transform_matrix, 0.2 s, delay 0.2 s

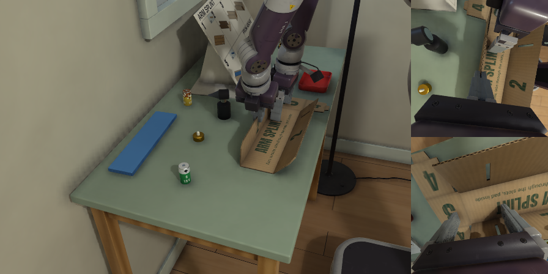R 451 -109 21, 8 0 -100, 10 99 1, 94. L 487 21 68, 3 -38 -92, -100 6 -6, 2. Base. Camera 282 863 620, 32 -75 -58, -93 -35 -6
right matrix: -0.992 0.101 0.077 0.451 0.101 0.995 -0.002 -0.109 -0.077 0.006 -0.997 0.021; gripper: 0.094
left matrix: -0.072 -0.997 0.030 0.487 -0.922 0.055 -0.382 0.021 0.379 -0.055 -0.924 0.068; gripper: 0.002
base: 0.000 0.000 0.000

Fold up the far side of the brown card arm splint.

right matrix: -0.990 0.117 0.083 0.441 0.124 0.989 0.084 -0.172 -0.072 0.093 -0.993 0.020
left matrix: -0.082 -0.996 0.030 0.485 -0.921 0.064 -0.384 0.020 0.381 -0.059 -0.923 0.058; gripper: 0.000
